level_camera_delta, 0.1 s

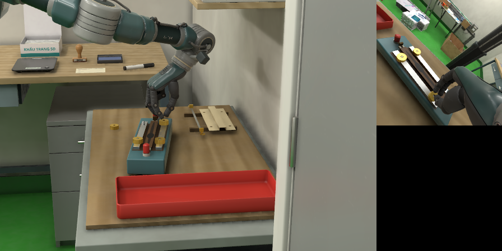R -67 524 1632, 0 100 1, -96 1 -29, 1, tips 12 38 122, 23 54 124, 6 53 122, -10 43 56, -22 42 51. Base. Camera 623, 0 32 95, 100 0 0

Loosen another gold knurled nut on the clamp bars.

R500500500500500500499t503501500i500498500m500499500r500500500l501499501
